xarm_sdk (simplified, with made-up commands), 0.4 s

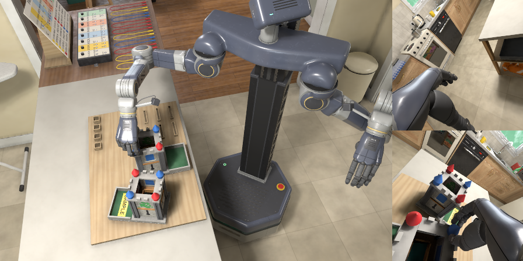R 484 -323 203, 1 0 -100, 91 42 1, 19, tips 14 28 126, 24 63 126, 6 63 126, -10 40 66, -21 39 60. L 274 411 279, 0 0 -100, -100 0 0, 96, tips 15 12 123, 21 -106 124, 4 -106 125, -13 -107 122, -28 -104 102. Base. Camera 1043 268 1219, -56 -32 -77, -46 89 -3
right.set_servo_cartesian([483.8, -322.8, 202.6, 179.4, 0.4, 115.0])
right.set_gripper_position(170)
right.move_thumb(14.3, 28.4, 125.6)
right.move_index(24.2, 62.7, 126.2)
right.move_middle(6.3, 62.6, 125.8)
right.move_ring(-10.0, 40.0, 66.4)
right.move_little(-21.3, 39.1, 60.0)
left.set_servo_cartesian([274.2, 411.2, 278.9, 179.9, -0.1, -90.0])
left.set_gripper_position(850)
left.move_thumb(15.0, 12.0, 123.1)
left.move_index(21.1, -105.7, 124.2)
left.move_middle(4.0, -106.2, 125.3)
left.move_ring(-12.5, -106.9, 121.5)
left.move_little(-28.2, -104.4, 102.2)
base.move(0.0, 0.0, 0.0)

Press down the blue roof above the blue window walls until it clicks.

right.set_servo_cartesian([483.2, -323.7, 204.2, 180.0, 0.2, 115.0])
right.set_gripper_position(325)
right.move_thumb(15.4, 20.5, 123.2)
right.move_index(22.8, 77.8, 124.7)
right.move_middle(6.2, 77.6, 125.4)
right.move_ring(-10.0, 40.0, 66.7)
right.move_little(-21.1, 39.1, 60.1)
left.set_servo_cartesian([275.2, 410.4, 279.1, 179.9, 0.0, -90.0])
base.move(-0.1, 0.0, 0.0)
